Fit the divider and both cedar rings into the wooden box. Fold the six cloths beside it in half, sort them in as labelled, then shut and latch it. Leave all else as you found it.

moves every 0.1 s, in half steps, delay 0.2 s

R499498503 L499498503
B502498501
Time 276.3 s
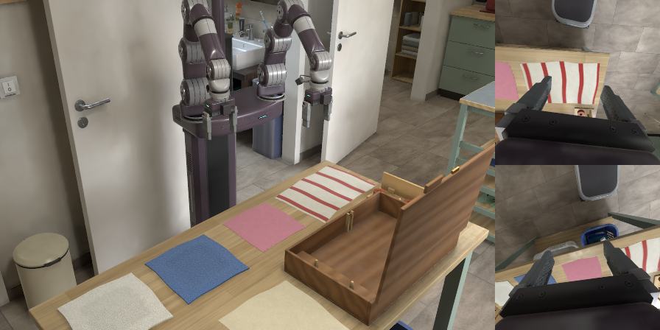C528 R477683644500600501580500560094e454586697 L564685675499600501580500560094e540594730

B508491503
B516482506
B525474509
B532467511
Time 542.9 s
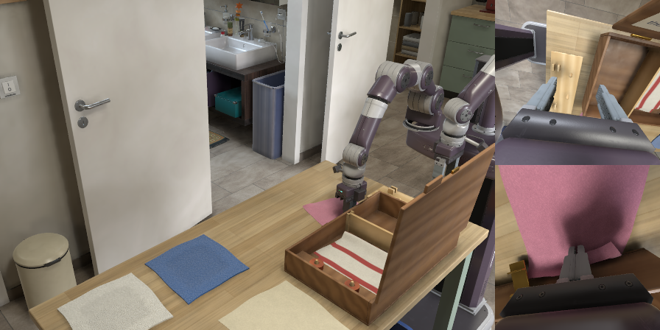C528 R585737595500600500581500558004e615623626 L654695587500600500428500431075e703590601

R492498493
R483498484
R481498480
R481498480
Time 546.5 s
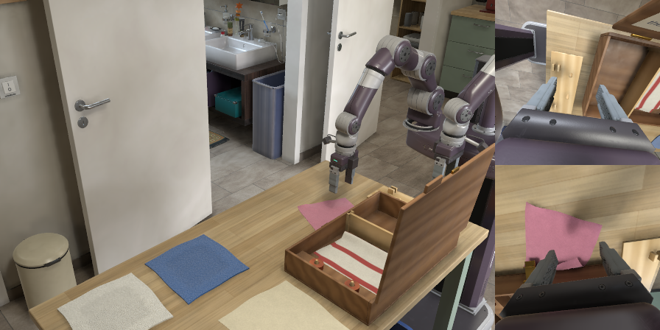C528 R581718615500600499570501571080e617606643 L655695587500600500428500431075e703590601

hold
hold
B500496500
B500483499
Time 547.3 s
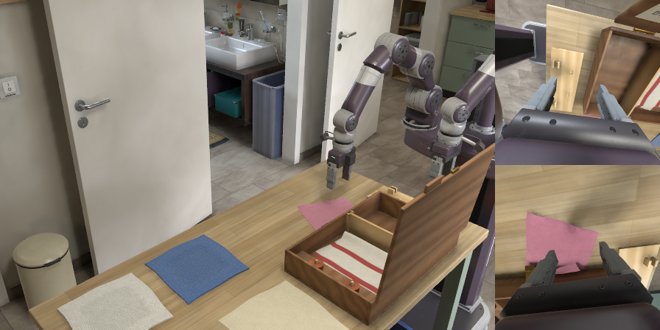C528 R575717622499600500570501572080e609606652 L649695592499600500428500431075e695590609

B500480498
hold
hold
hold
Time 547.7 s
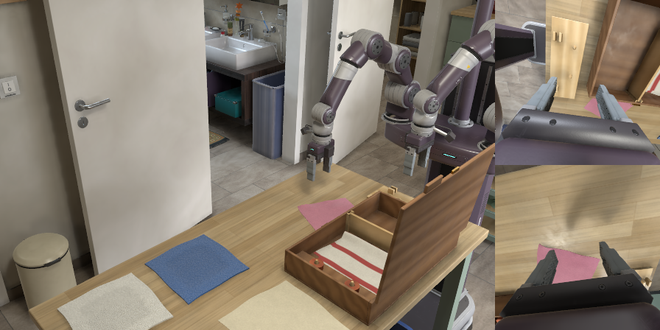C528 R564718634500600499570501571080e603606659 L637695604500600499427500432075e688590616

hold
hold
hold
R503498501
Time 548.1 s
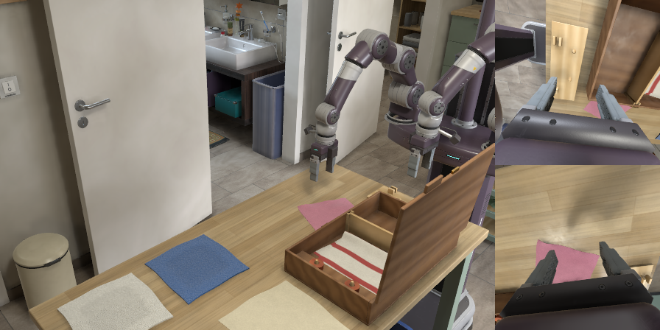C528 R566718633500600499570501571080e603606659 L639695602500600500427500432075e688590616

hold
hold
hold
R505508484500512500500
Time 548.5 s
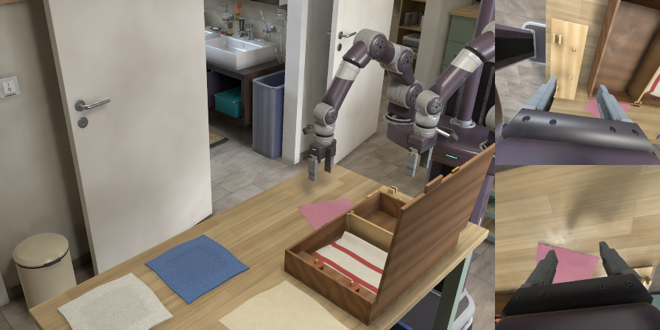C528 R566718633500600499570501571080e602606659 L639695602500600500427500432075e688590616

R508518467500524500500
R510522459500530500500
R510522459500530500500
R510520459500530500500
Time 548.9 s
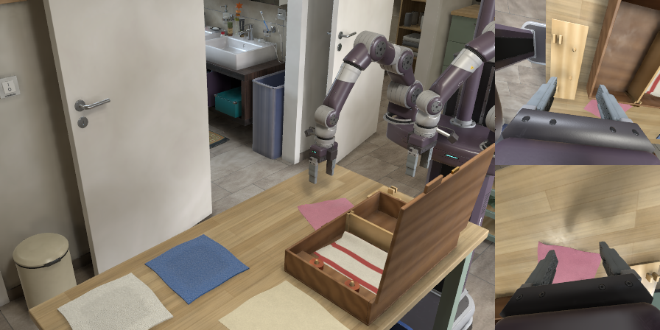C528 R566720629500600500578500563080e602609655 L639695603500600500427500432075e688590616

R510522459500530500500
R511526461499530498500
R511532463499528498500
R510540466498518501500
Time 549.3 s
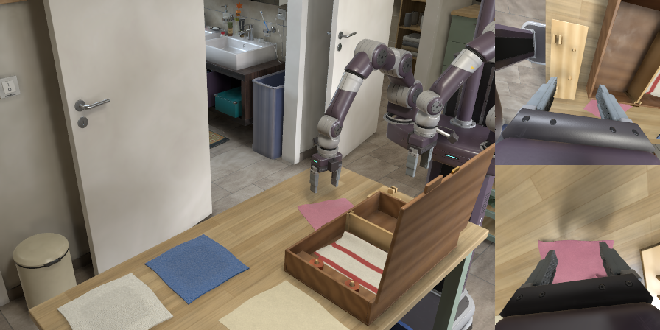C528 R568726620500600501590500544080e602615649 L639695602500600500427500432075e688590616

R509544469
R506530481
hold
R503498501
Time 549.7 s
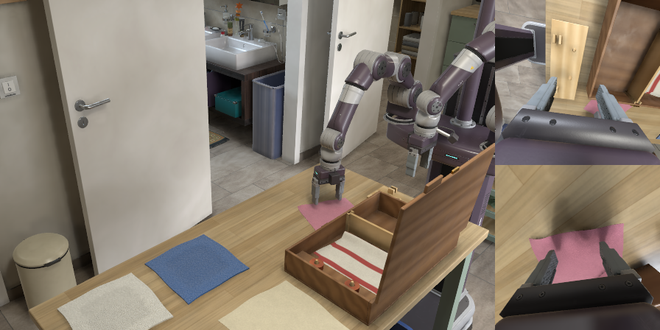C528 R570734613500600500594500534080e601622643 L639695602500600500427500432075e688590616

hold
hold
hold
R500500500
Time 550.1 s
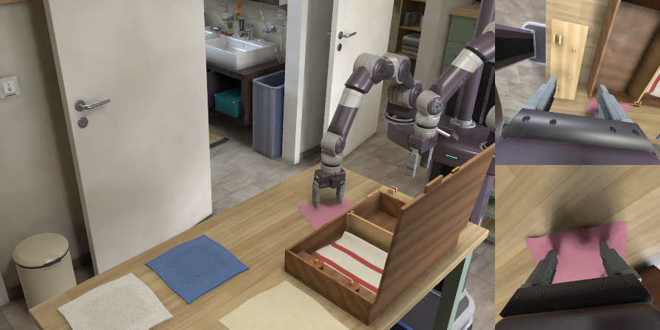C528 R570735613500600500594500534080e601622643 L639695603500600500427500432075e688590616

R501504502
R503506501
R503506501
R502506499
R501508502
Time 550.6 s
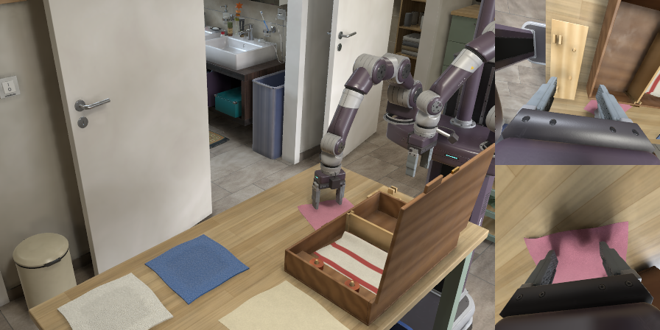C528 R570736612500600500594500534080e600623643 L639695602500600500427500432075e688590616

R501508502
R503506501
R503506501
R503506501
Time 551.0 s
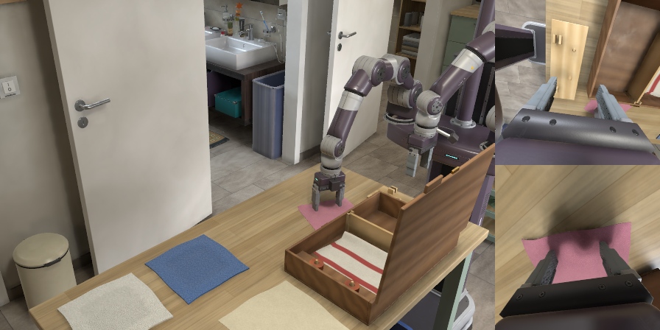C528 R570738612500600500594500534080e600624643 L639695602500600500427500432075e688590616

R503498501
hold
hold
hold
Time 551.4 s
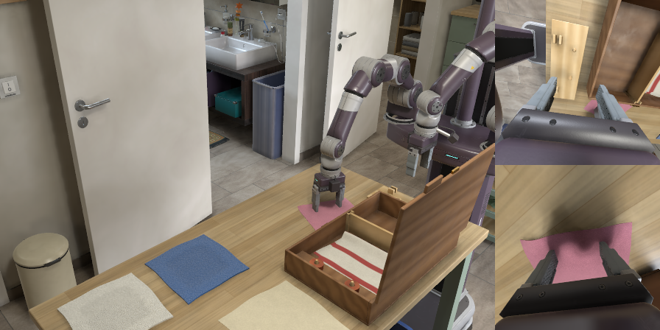C528 R570738612500600500594500534080e600624642 L639695602500600500427500432075e688590616

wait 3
R500500500
R499500503
R497500513
R497500524500498500500
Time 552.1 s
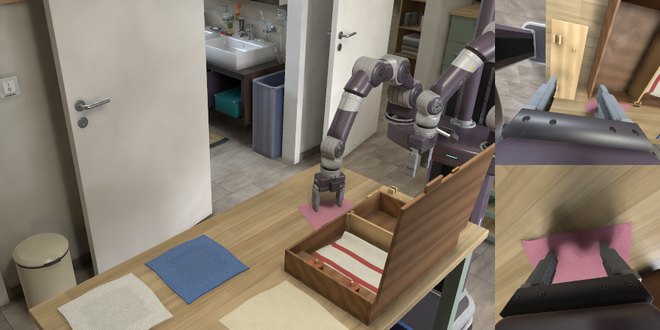C528 R570738613500600500594500534080e600624642 L639695602500600500427500432075e688590616

R496500531500496500500
R497500533
R498502532501496502500
R497502530501496502500
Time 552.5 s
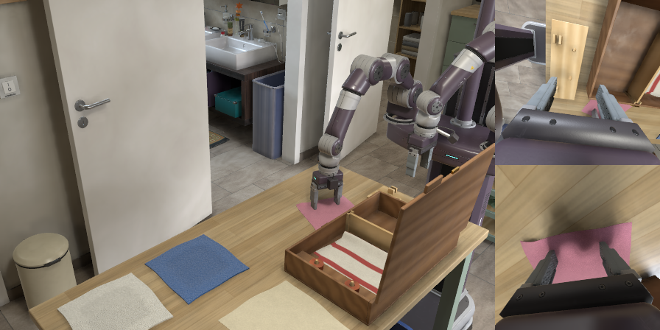C528 R569738618500600500593500536080e598623645 L639695602500600500427500432075e688590616

R497500530500496500500
R498500532500496500500
R498502532501496502500
R503502532501494502500
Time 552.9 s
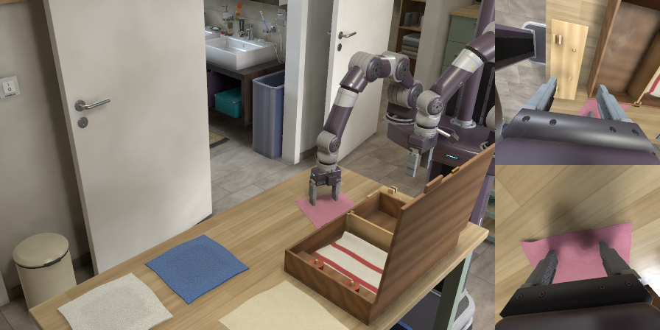C528 R568738624501600500592500539080e597622649 L639695602500600500427500432075e688590616

R505500531500492500500
R505502531498492501500
R504502529499494503500
R506502533501494502500
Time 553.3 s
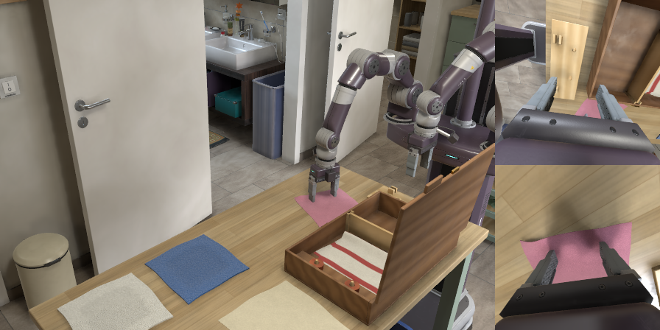C528 R569738630500600500590500543080e596620652 L639695602500600500427500432075e688590616

R505500531500494500500
R505500531500492500500
R505502531501492502500
R506502529501494502500
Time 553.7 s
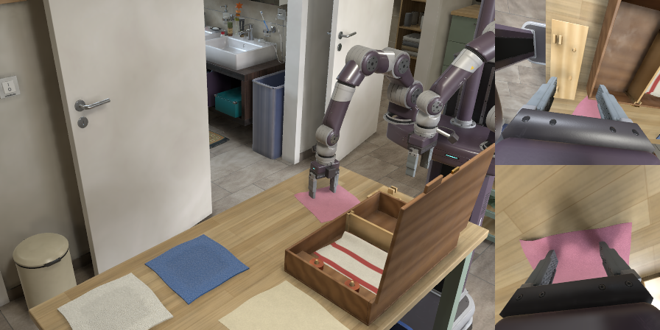C528 R569738637500600500588500547080e596618655 L639695602500600500427500432075e688590616

R505500518
R502500508
hold
hold
